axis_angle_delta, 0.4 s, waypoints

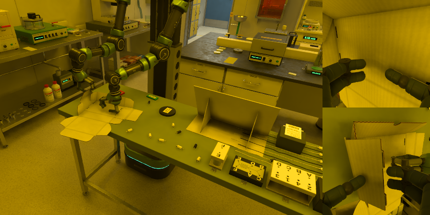R 538 -168 954, -10 48 -87, -18 85 49, 34, tips 0 -26 129, 12 25 130, -12 25 130. L 534 -45 863, 9 -53 -84, -10 84 -54, 30, tips 0 23 126, 12 -25 130, -12 -25 130. Base. Camera 1391 814 1608, -75 -41 -52, -50 87 4

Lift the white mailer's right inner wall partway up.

right position: 0.0 0.5 -0.1; rotation: 0.89 0.42 -0.16 0.9; gripper: 3.4; thumb: 0.0 0.0 0.0; index: 0.0 0.0 0.0; middle: 0.0 0.0 0.0
left position: -1.0 0.0 -1.8; rotation: -0.86 0.51 0.08 1.5; gripper: 5.5; thumb: 0.0 2.5 0.9; index: 0.0 0.0 0.0; middle: 0.0 0.0 0.0
base: 0.0 0.0 0.0
